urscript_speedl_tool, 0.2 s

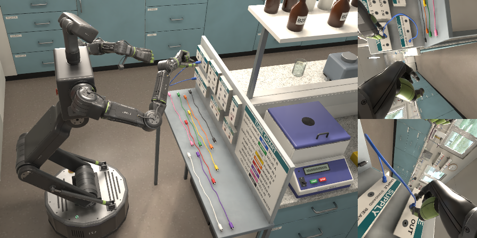R 155 1121 1758, 93 25 28, -29 0 96, 9, tips 16 30 124, 15 64 125, 6 44 72, -10 41 64, -22 39 57. L -89 1225 1921, 28 60 75, -93 -1 36, 11, tips 15 -28 124, 15 -66 125, 6 -44 74, -10 -40 66, -21 -39 60. Base. Camera 1373, 5 66 75, 100 -7 0

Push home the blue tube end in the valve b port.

speedl(in_tool([-0.003, -0.005, 0.013, 0.00, 0.00, 0.00]), a=5) # right
rq_move(252) # right
set_thumb([-0.006, 0.023, -0.001]) # right
set_index([0.000, -0.024, 0.000]) # right
set_middle([0.000, 0.000, 0.013]) # right
set_ring([0.000, -0.005, 0.014]) # right
set_little([0.000, 0.000, 0.007]) # right
speedl(in_tool([0.000, 0.000, 0.000, 0.00, 0.00, 0.00]), a=5) # left
rq_move(225) # left
set_thumb([0.000, 0.000, 0.000]) # left
set_index([0.000, 0.000, 0.000]) # left
set_middle([0.000, 0.000, 0.000]) # left
set_ring([0.000, 0.000, 0.000]) # left
set_little([0.000, 0.000, 0.000]) # left
set_base([0.000, 0.000, 0.00])
